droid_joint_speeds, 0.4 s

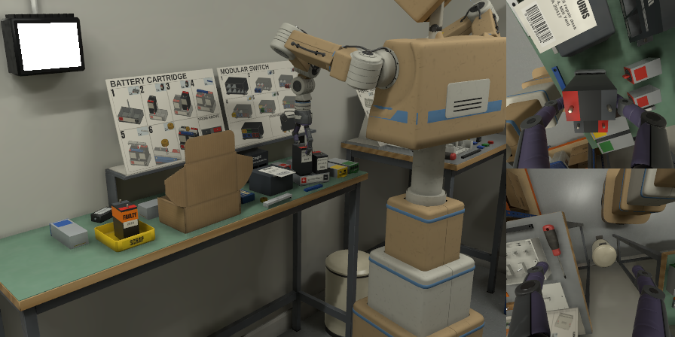R joints -44 136 26 118 -52 16 61, 341 -377 177, 0 0 -100, 0 100 0, 126, tips 0 -74 146, 0 74 147. L joints 109 17 -126 94 -58 15 -23, 417 198 132, 0 0 -100, 99 -15 0, 62, tips 0 39 146, 0 -40 146. Torso joints 621. Base. Camera -1062 1305 602, 82 -50 -28, -52 -85 -2

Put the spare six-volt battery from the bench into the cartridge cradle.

[0.00, 0.00, 0.00, 0.00, 0.00, 0.00, 0.00, 0.00, 0.000, 0.000, 0.000, 0.000, 0.000, 0.000, -0.06, 0.00, -0.02, -0.03, 0.03, -0.03, -0.04, 0.62, 0.000, 0.000, 0.000, 0.000, 0.000, 0.000, 0.000, 0.000, 0.000, 0.000]
